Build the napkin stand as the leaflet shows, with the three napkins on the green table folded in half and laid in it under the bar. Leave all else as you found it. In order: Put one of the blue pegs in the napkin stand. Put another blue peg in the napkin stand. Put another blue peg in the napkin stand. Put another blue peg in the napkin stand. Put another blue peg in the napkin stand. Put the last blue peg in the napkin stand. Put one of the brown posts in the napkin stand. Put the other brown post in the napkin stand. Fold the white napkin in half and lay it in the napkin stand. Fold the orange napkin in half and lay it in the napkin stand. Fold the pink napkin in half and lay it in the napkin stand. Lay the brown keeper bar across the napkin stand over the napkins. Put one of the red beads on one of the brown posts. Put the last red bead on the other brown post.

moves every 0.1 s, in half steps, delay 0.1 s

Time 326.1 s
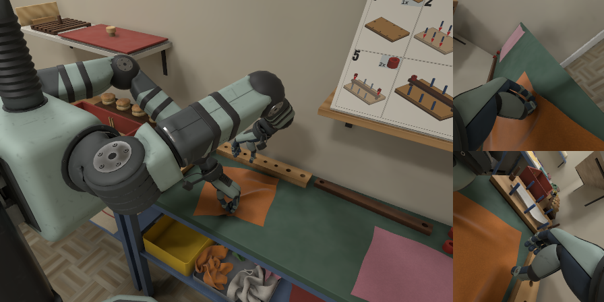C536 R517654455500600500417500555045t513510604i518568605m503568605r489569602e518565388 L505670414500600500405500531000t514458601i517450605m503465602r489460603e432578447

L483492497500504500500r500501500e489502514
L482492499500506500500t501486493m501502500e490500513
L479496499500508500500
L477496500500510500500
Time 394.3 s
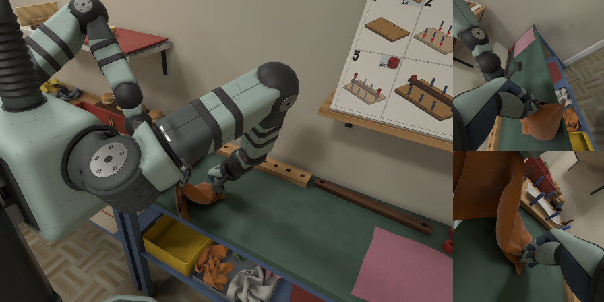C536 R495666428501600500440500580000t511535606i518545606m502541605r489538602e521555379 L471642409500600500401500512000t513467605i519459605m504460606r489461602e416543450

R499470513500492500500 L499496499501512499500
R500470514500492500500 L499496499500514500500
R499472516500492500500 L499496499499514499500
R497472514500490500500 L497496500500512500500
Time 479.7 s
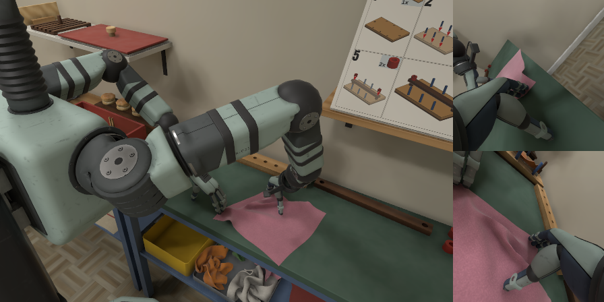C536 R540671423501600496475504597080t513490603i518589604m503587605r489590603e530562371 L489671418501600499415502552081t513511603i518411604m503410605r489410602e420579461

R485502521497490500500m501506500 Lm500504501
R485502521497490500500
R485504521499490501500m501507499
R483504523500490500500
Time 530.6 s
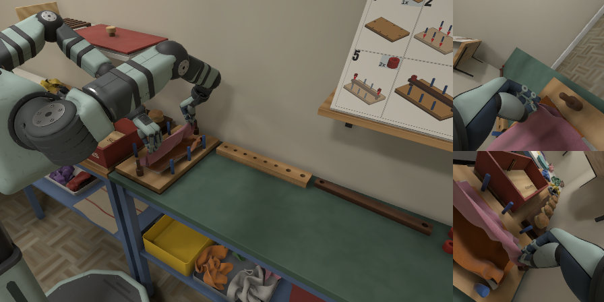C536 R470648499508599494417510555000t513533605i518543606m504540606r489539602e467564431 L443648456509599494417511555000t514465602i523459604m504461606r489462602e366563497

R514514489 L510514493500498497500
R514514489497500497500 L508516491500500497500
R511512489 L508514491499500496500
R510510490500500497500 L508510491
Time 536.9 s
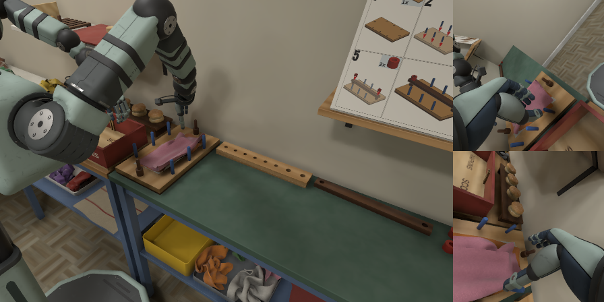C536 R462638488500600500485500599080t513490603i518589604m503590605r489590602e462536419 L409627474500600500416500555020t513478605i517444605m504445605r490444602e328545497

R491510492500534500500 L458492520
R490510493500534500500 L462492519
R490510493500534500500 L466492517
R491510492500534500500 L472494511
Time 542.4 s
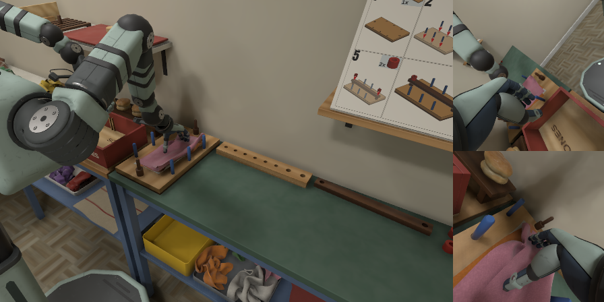C536 R455664486500600500555500584080t513490603i518589604m503590605r489590602e447551438 L397625480500600500416500555020t513478605i517444605m504445605r490444602e315546495

R506504494
R503504494
R501502496
hold
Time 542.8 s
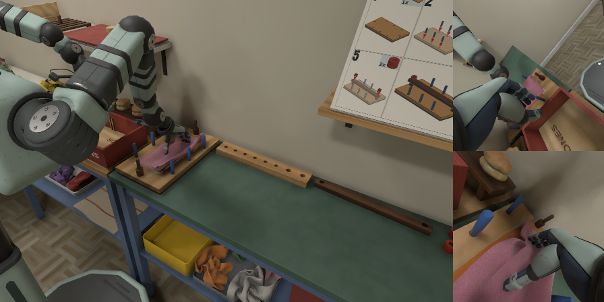C536 R456664486500600500555500584080t513490603i518589604m503590605r489590602e447552438 L397625480500600500416500555020t513478605i517444605m504445605r490444602e315546495

hold
hold
R501502499
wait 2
R499500499
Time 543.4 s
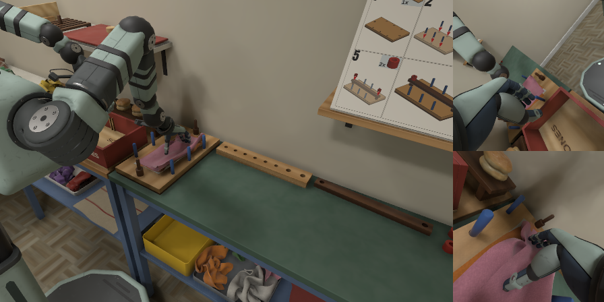C536 R456665486500600500555500584080t513489603i518589604m504590605r489590602e447552438 L397625480500600500416500555020t513478605i517444605m504445605r490444602e315546495

R497500500
R493500501t499500500m499500501
R492500503m500500501
R492500503
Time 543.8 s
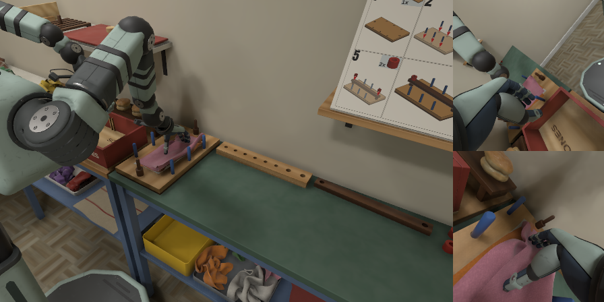C536 R455665487500600500555500583080t512489603i518589604m502590605r489590602e446552438 L397625480500600500416500555020t513478605i517444605m504445605r490444602e315546495

R492500503
R493500501m501499500
R494500500e508508500
Re511508500
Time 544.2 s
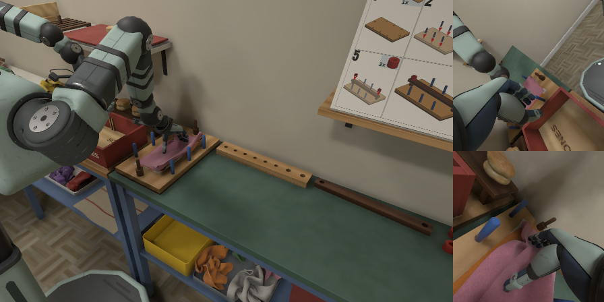C536 R453665488500600500555500584080t512489603i518589604m503590605r489590602e446553439 L397625480500600500416500555020t513478605i517444605m504445605r490444602e315546495

Rm501498500
hold
hold
R501490499
R503480497
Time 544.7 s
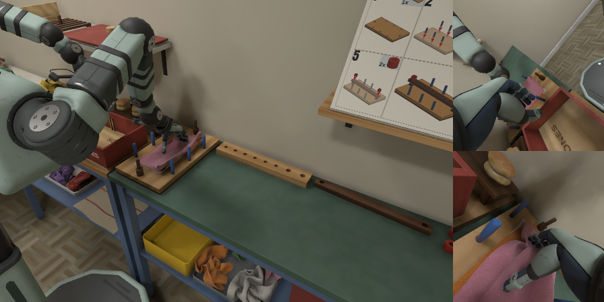C536 R453664488500600500555500584080t512489603i518589604m503590605r489590602e447552438 L397625480500600500416500555020t513478605i517444605m504445605r490444602e315546495

R506476497
R506476497m500501500 L500498497
R506476497
R508476497
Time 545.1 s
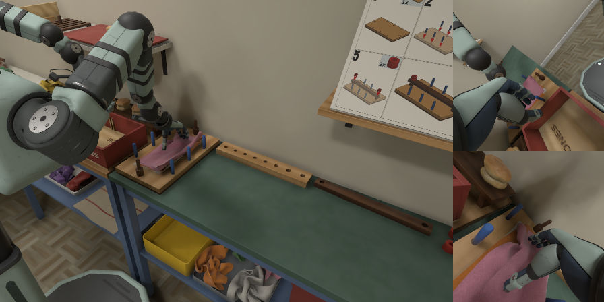C536 R454659488500600500555500584080t512489603i518589604m504589605r489590602e447548436 L397625480500600500416500555020t513478605i517444605m504445605r490444602e315546495

R508478497
R510480496
R510482496
R508484497
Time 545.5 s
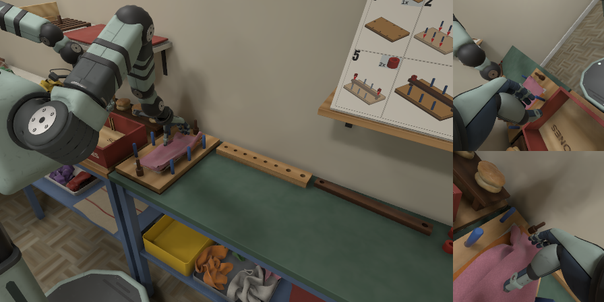C536 R456655487500600500555500584080t512489603i518589604m504590605r489590602e448544434 L397625480500600500416500555020t513478605i517444605m504445605r490444602e315546495

R504490499
hold
hold
hold
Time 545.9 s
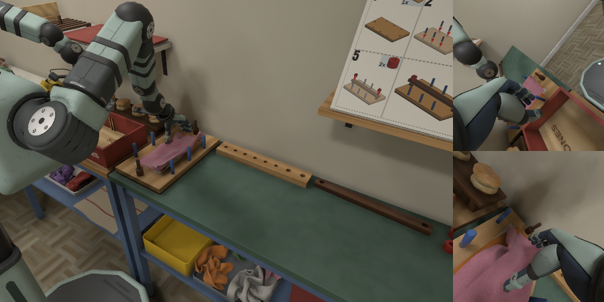C536 R457653488500600500555500584080t512489603i518589604m504590605r489590602e448543433 L397625480500600500416500555020t513478605i517444605m504445605r490444602e315546495

R501490496501500499500t500503501i500497501m500497500r500496500
R503482494t500507501i500493501m500493500r500492500
R504472493503500497500t500510501i500490501m500490500r500490500
R506464491503500497500t500511501i500491500m500489500r500490500
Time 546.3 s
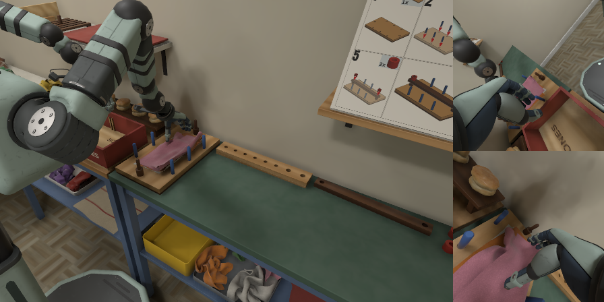C536 R457650487501600501555498584073t512496604i517581607m504583605r489583602e448541432 L397625480500600500416500555020t513478605i517444605m504445605r490444602e315546495

R516460487506500497500t500505500i500494499m500495500r500495500
R525460477508500494500t500504500i500500499m500495500r500495500
R539470466510500493500t500504500i500498500m500496500r500496500
R552482459513500493500t500503500i500499500m500499500r500497500
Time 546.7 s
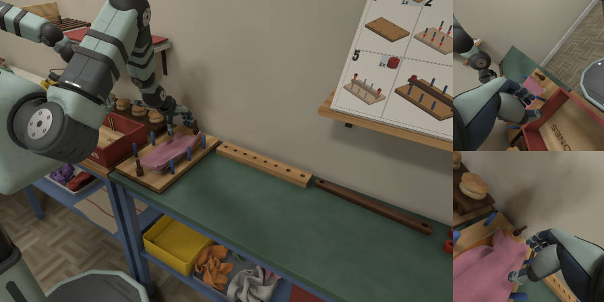C536 R463642483505600507555491583060t512503605i517576606m504575605r490575602e450534426 L397625480500600500416500555020t513478605i517444605m504445605r490444602e315546495

R558490453513500493500t501511500i500493500m500497500
R559494452513500493500t500501500i500499500m500499500
R558496453513500493500t500505500i500498500m500497500
R558498453511500491500t500496500i500502500m499500500
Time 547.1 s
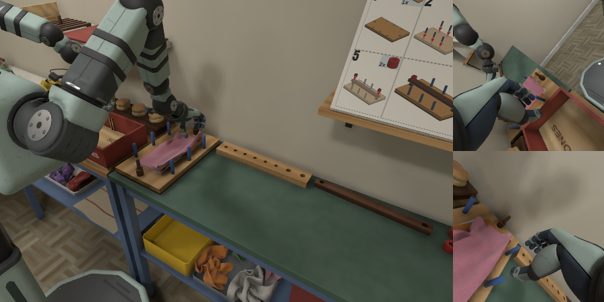C536 R476640473511598517554480582052t513508605i517573606m504573605r490574602e460533418 L397625480500600500416500555020t513478605i517444605m504445605r490444602e315546495

R561504453510500493500
R562512457508500494500m500501500
R562518460508502494500
R558518462507502496500
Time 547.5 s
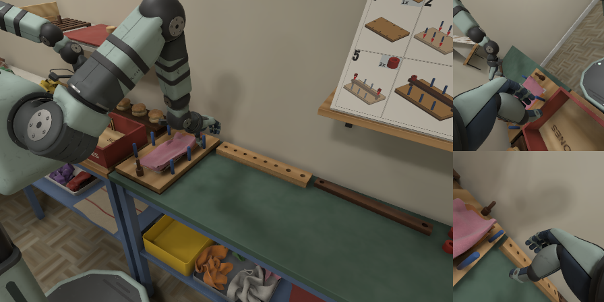C536 R490643465516596523553472580055t513505605i517574606m503573605r490574602e472537409 L397625480500600500416500555020t513478605i517444605m504445605r490444602e315546495

R551516466506500497500
R542514472504498496500
R534510477504500496500e532526473
R528508480504500499500e525522477
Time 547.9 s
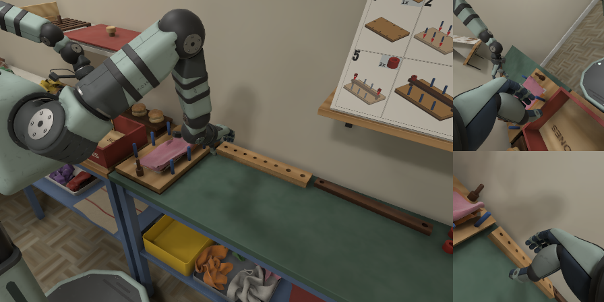C536 R500646458518595527552468579055t513505605i517574606m504574605r490574602e481542402 L397625480500600500416500555020t513478605i517444605m504445605r490444602e315546495

R521506484504500499500e517516486
R514504489
R506502494
hold
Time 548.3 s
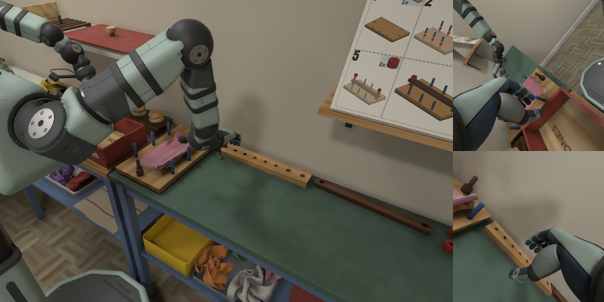C536 R503647456519594528552466578055t513505605i517574606m504574605r490574602e483545399 L397625480500600500416500555020t513478605i517444605m504445605r490444602e315546495

hold
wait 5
R497498500
L499498499e499508501
Le497512500
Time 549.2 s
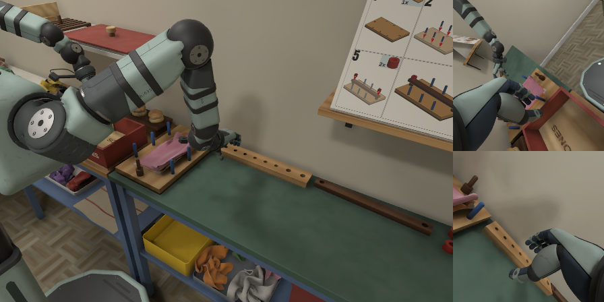C536 R503647457519594528552466578055t513505605i517574606m504574605r490574602e483545399 L397625480500600500416500555020t513478605i517444605m504445605r490444602e314546495

R499498496
Re493502496 Le499510496
Re490502493 Le496514493
R499498499e487504490 Le494518492
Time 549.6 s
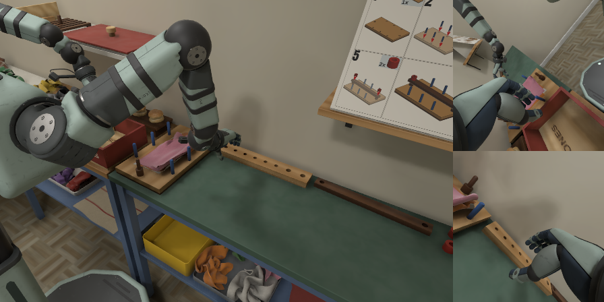C536 R503647456519594528552466578055t513505605i517574606m504574605r490574602e482545398 L397625480500600500416500555020t513478605i517444605m504445605r490444602e313549494

Re486502492 Le494518492
Re483504492 Le494520492
Re482506490 Le494522492
Re480506489 Le494524489
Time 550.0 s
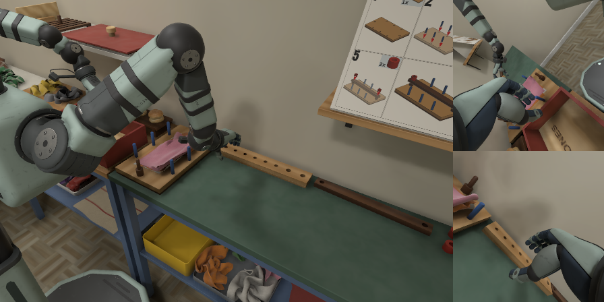C536 R503647456519594528552466578055t513505605i517574606m504574605r490574602e478546395 L397625480500600500416500555020t513478605i517444605m504445605r490444602e311553491

Re477508486 Le494526489
Re476510485 Le494528489
R499496499e475510486 Le496528490
Re476510487 Le496526490
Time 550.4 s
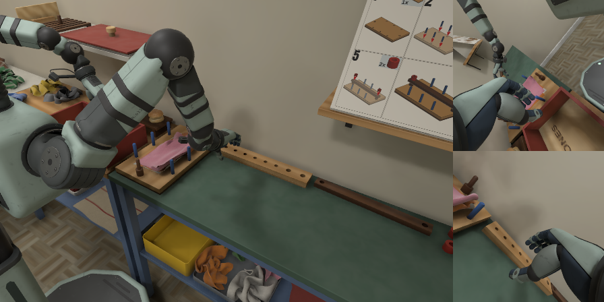C536 R503647456519594528552466578055t513505605i517574606m504574605r490574602e473548392 L397625480500600500416500555020t513478605i517444605m504445605r490444602e310559489

Re476512487 Le499526490
Re476514487 L500498500e499528490
R499500499e475516486 Le499528490
Re475518486 Le499528490
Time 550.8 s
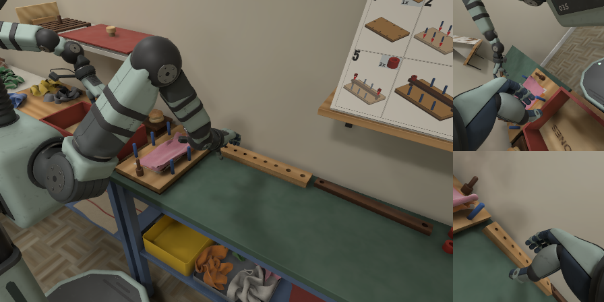C536 R503647456519594528552466578055t513505605i517574606m504574605r490574602e467551388 L397625480500600500416500555020t513478605i517444605m504445605r490444602e309565486

Re473518487 L499500499e499528490
Re473520487 Le501528490
Re475522486 Le501528490
R499498499e475522486 Le501528490
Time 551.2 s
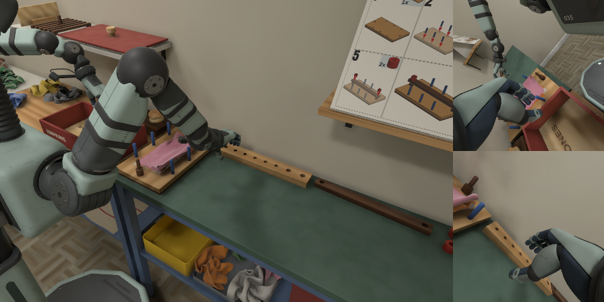C536 R503647456519594528552466578055t513505605i517574606m504574605r490574602e461555384 L397625480500600500416500555020t513478605i517444605m504445605r490444602e308572484

Re475524486 Le503528492
Re476526485 Le503530492
R499498499500498500500e480522489 L499500499e504524493
Re484518493 Le504518493
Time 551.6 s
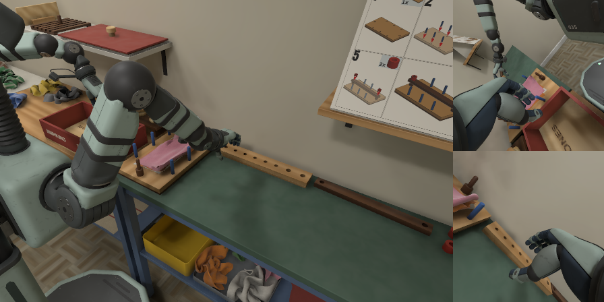C536 R503647456519594528552466579055t513505605i517574606m504574605r490574602e456560381 L397625480500600500416500555020t513478605i517444605m504445605r490444602e308578482

R499500499e490514496 Le504514496
Re493512496 Le503512497
R499500499
Re497506500 L499502499e504504499
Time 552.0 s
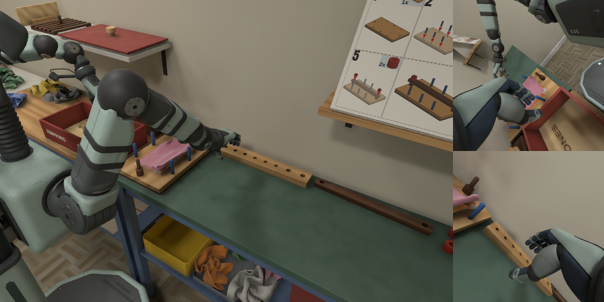C536 R503647456519594528552466579055t513505605i517574606m504574605r490574602e454562380 L397625480500600500416500555020t513478605i517444605m504445605r490444602e308580481

Le503504500
L499500499
hold
hold
hold
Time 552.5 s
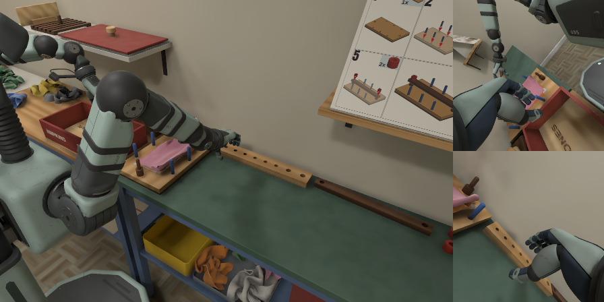C536 R503647456519594528552466579055t513505605i517574606m504574605r490574602e453563379 L397625480500600500416500555020t513478605i517444605m504445605r490444602e308581481

B500495500
B500486500
B500476500
B500466500
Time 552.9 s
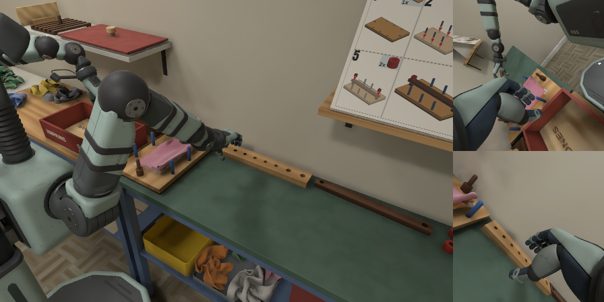C536 R507647454519594528551466579055t513505605i517574606m504574605r490574602e458563376 L401625478501600499416501555020t513478605i517444605m504445605r490444602e313581478

B499457500
B499450500
B499443500
B500438500
